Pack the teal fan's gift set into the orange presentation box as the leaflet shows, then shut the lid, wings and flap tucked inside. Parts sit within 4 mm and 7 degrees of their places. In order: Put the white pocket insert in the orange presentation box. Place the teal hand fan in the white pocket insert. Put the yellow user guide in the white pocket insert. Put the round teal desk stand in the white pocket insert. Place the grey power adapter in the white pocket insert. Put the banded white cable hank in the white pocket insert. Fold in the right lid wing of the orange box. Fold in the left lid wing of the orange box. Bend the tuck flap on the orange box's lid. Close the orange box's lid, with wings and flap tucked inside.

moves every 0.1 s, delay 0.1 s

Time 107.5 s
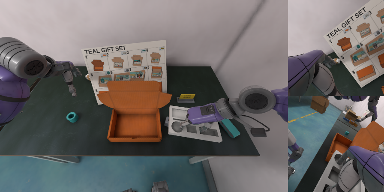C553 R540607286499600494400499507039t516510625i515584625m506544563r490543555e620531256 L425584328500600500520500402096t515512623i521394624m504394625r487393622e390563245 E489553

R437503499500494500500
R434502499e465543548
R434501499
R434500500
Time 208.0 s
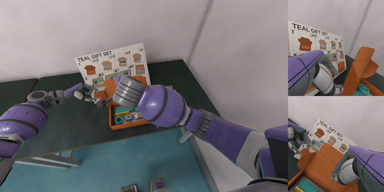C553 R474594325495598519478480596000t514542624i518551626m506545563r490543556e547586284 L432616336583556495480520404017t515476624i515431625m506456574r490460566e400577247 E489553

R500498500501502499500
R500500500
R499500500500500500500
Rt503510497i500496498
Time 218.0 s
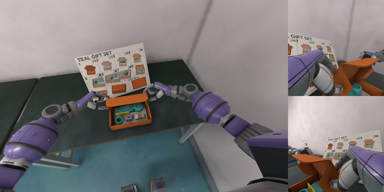C553 R501621335423560481448456573015t514527624i515569626m507543573r490540565e584586265 L450621325579560511479545413017t515475625i515430626m506457574r490460566e404587228 E489553

R502515481512500503500t502495501i500501500 L504514482512500502500i500501499
R502516483511499503500 L504515484511500502500i500502499
R502515486511499502500 L504515486511501502500
R501512490508500502500t502500500 L503513490508501501500t502499499
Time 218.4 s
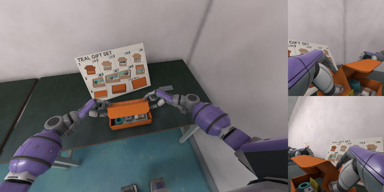C553 R502626329420560490449442564021t514521625i515572626m507543574r490541566e582591256 L451626319577560521477558422018t515476625i515429625m506457574r490460566e409592221 E489553

R500507494504500501500i500498499 L502507495504500500500i499503499
Rt502502499i500497499
Rt502503499 Li500504500
Rt501505499i500496499 Lt501497500i501503500
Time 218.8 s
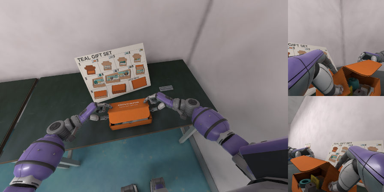C553 R502628327420559493450440562021t515522624i515571625m507543574r490541566e580592254 L451628317577559524477561424018t515476624i514429625m506457574r490460566e411593220 E489553

Rt501508499i501494499m500500499r500500499 Lt501494499i501505499m500500499r500500499
R501501499t501505499i501496499 Lt501498500i501501500
R502502498t500499500i500501500m499500500r499500500 L499500500t500508500i500493500r499500500
R502503497t500494500i500504500r500500501 L494494499t500515500i500487500m500500501r500500501
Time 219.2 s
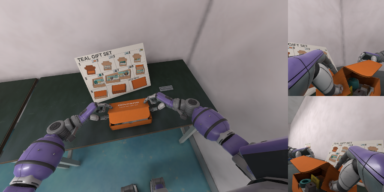C553 R503628327420559492450440562017t515525624i515572625m506543573r490541565e581592254 L451628317577559523477561424018t515476624i515429625m506456573r490460565e411593220 E489553

R502503497t501493500i500504500m500500501 L489487498t500516500i499487500
Rt501493500 L486478500500499501500t501513500i500492500
L486470503499498502500t500505500
Rt501497501 L488459508498497504500t500501500e472480496
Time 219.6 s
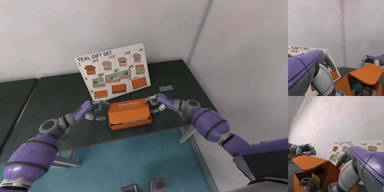C553 R503629326420559492450440562028t515517624i515577625m506543574r490541566e581592254 L446620318576561524477560423041t515493624i515416625m506457574r490460566e406590218 E489553

Rt501500500i500500501 L490450512497495505500t500498500e466473499
Rt500506500i500495500m500500499r500500499 L492443515497493505500e463466502
Rt501509499i501493499m500500497r500500497 L495441517497491505500
Rt500509499i501492499 L498446518498490506500
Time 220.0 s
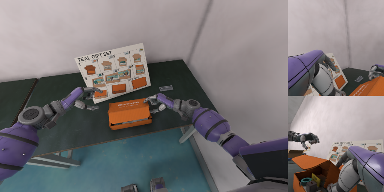C553 R503629327420559493450440562028t515518624i515577626m506543573r490541565e581592254 L443598324568567528479554419039t515491624i515416625m506457574r490460566e391576219 E489553

Rt500510499i501491499m500500497r500500497 L502455516498490505500
Rt500510499i501490499m500500497r500500497 L505461515498490504500
Rm500500497 L509470512497491504500
Ri501491499m500500497r500500497 L514480510496492505500
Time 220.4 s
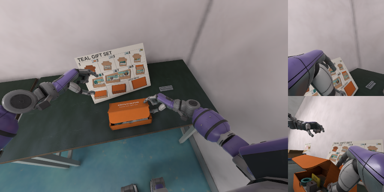C553 R503629326420559493450440562027t516518625i515577625m507543569r490541561e581592254 L444583330559573534487551415039t515491624i515416625m506457574r490460566e381560226 E489553

Rt500508499i501492499m500500497r500500497 L516486509496491505500
Rt499507499i501493499m500500497 L515487510496490505500
Rt499506499m500501498r500501498 L514488510496490506500
Rt499505499i500494499 L521496508492490507500
